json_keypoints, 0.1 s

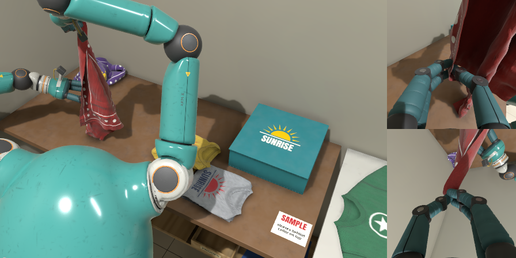R 406 72 465, 76 22 -61, -51 78 -35, 0, tips 0 -6 145, 12 -1 145, -12 5 148. L 468 107 159, 17 -93 -33, -98 -18 -1, 0, tips 0 5 147, 12 -5 148, -12 -6 147. Base. Camera -452 -359 897, 73 9 -68, 13 -99 0
{"right": {"points": [314.5, 45.2, 538.4, 410.8, 64.1, 468.6, 400.6, 79.7, 461.6], "thumb": [0.0, -5.9, 145.2], "index": [11.5, -0.6, 144.8], "middle": [-11.5, 5.1, 147.8]}, "left": {"points": [447.4, 218.2, 198.5, 458.4, 104.9, 159.2, 478.1, 108.6, 159.4], "thumb": [0.0, 4.7, 146.8], "index": [11.5, -4.9, 147.9], "middle": [-11.5, -5.6, 146.9]}, "base": [0.0, 0.0, 0.000]}

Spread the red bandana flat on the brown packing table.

{"right": {"points": [310.6, 42.2, 537.6, 406.4, 60.9, 467.2, 396.2, 76.8, 460.3], "thumb": [0.0, 6.8, 138.9], "index": [11.5, -6.3, 142.1], "middle": [-11.5, -7.3, 142.2]}, "left": {"points": [444.1, 223.0, 203.7, 456.6, 110.6, 162.4, 476.3, 114.4, 162.9], "thumb": [0.0, -11.2, 138.7], "index": [11.5, 8.2, 141.4], "middle": [-11.5, 5.0, 141.7]}, "base": [0.1, 0.1, 0.000]}
